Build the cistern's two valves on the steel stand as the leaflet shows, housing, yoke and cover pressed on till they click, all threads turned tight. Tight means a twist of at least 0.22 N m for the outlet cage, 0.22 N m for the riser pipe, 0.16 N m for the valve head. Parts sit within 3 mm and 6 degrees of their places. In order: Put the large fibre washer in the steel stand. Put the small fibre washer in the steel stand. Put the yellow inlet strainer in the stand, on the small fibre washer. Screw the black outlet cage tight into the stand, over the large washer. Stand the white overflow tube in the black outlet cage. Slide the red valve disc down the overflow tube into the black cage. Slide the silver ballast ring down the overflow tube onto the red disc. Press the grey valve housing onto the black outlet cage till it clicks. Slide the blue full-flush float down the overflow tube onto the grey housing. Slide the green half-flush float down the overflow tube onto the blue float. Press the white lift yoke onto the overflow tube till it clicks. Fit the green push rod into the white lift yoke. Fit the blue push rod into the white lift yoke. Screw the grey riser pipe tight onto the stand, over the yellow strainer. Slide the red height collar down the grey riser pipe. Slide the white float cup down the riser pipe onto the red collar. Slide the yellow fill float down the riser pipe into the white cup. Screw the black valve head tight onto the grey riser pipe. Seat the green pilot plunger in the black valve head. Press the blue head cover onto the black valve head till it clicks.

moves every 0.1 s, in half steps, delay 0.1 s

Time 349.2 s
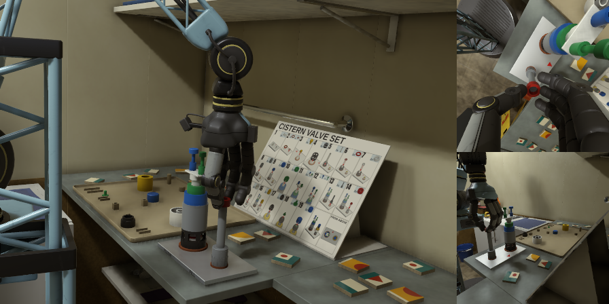C511 R502571490502600507544493590023t500477675i530517676m500523678r470516676e413429468

R500506500
R500514500
R500526500
R502538499
R500554500
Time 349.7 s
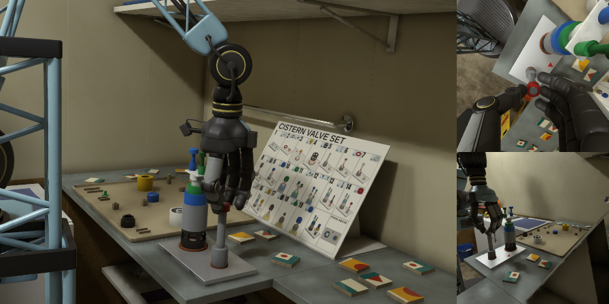C511 R502573490502600507544493589023t500477675i530517676m500523678r470516676e414430470

R498562501
R499562498
R500554500
R500544500
R498534501502500499500
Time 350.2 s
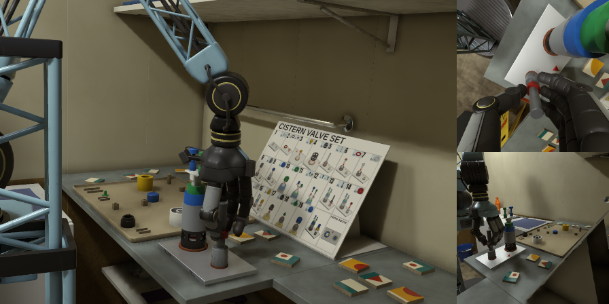C511 R503588490502600507544493590023t500477675i530517676m500523678r470516676e423434479

R500522500
R499514498
hold
hold
hold
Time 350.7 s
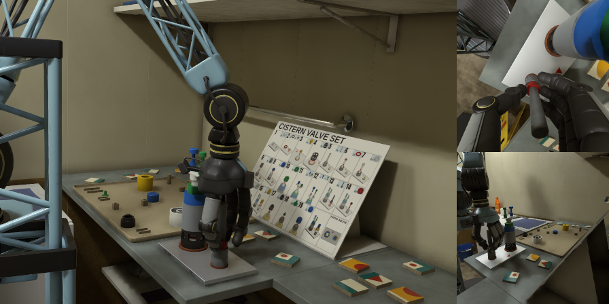C511 R502593490502600508544492589023t500477675i530517676m500523678r470516676e426436482

R500500500
Rt500505498m500492497
Rt500502499m500497499
Rt500499500m500501500
Ri500501500r500501500
Rt500499500i500502500r500502500
Rt500499500m500501500
Rt500497500i500504500m500503500r500504500
Rt500492500i500508501m500507500r500510501
Rt500493500i500509501m500505499r500510501
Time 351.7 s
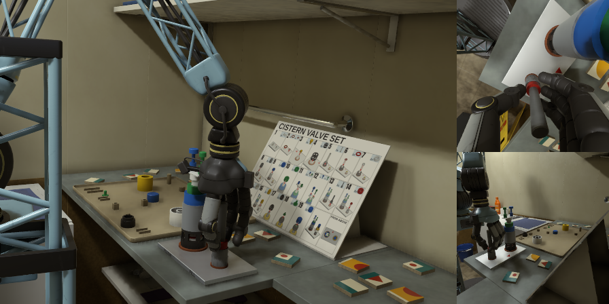C511 R502593490502600508544492589028t500475676i530519676m500526678r470518676e426436482

Rt500496500i500507501m500502499r500508501
Ri500505501m500499500r500505501
hold
hold
hold
R500490500
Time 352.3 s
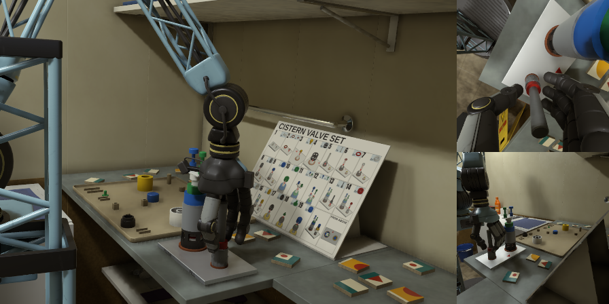C511 R502593490502600508544492589038t500469676i530529678m500529678r470529678e426436482

R500478500t500498500i500502500m500502500r500502500
R499454503500504500500t500494500i500506500m500505500r500506500
R496436510500508500500t500491500i500509500m500509500r500509500
R491426530500518500500t500489500i500511500m500511500r500511500e444474460
R482426551498524501500t500488500i500511500m500512500r500511500e445476462
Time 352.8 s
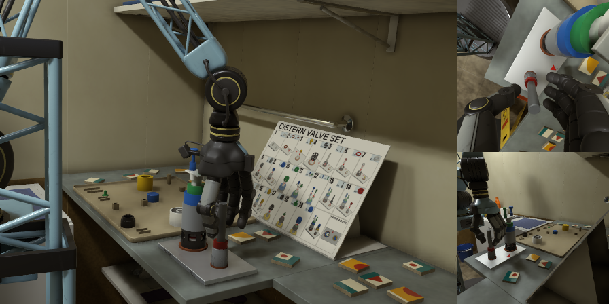C511 R502585491503600508546492588046t500464676i530534678m500534678r470534678e420433477

R472436572497524499500t500490500i500509500m500509500r500509500
R460450586497518499500i500506500m500506500r500506500
R442470589498510501500
R432486587
R427502585
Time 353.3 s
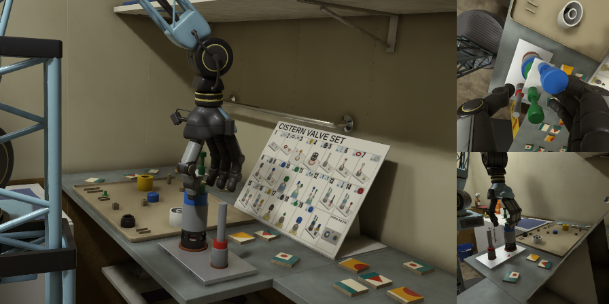C511 R493571508504600506560493579070t500452676i530546678m500546678r470546678e408429470

R430514586502498499500
R445528592500496500500
R459540595501494502500
R475552597501492502500
R485556595502490499500
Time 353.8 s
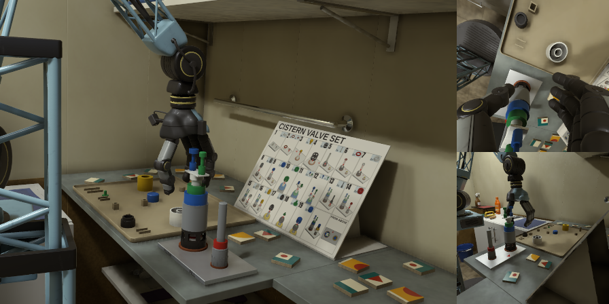C511 R477576533504600505558493581071t500452676i530546678m500546678r470546678e403430478

R490558586502490499500
R493554577502492499500
R497546560503494501500
R498538546503494501500
R500526532
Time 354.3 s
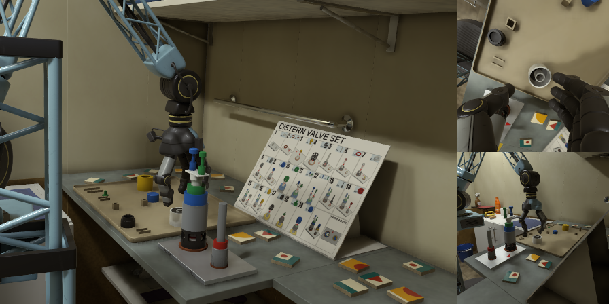C511 R474590553504600505552494585071t500452676i530546678m500546678r470546678e406439498

R501516519502498499500
R501506508502498499500
hold
hold
hold
hold
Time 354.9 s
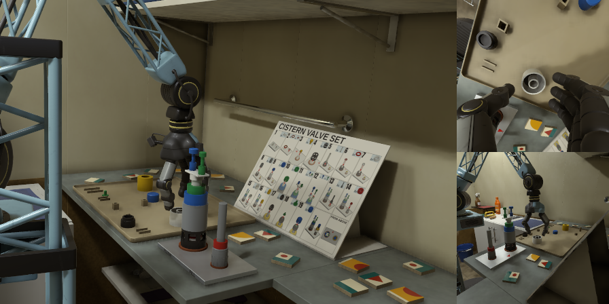C511 R474593556504600506551493586071t500452676i530546678m500546678r470546678e407442503

R501506502
R501516502
R502528499
R502538499
R500538500
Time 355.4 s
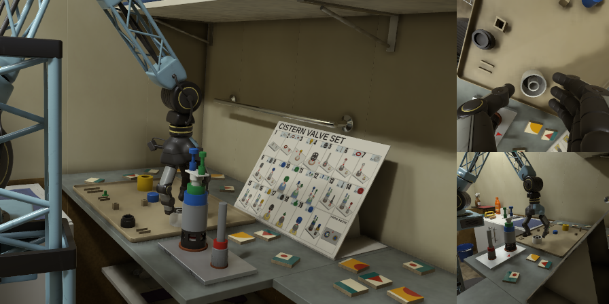C511 R475597556504600506551493586071t500452676i530546678m500546678r470546678e408443505

R500534500
R499520498
R499512498
hold
hold
